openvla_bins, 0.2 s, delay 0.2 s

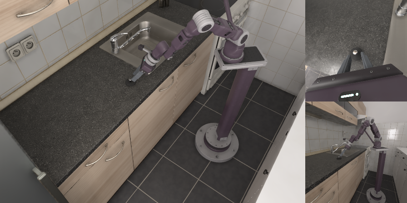R -97 -139 1410, -58 49 66, 15 -73 67, 36. Camera 1206, 0 -63 -77

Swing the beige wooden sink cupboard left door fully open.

154 132 128 111 145 165 84
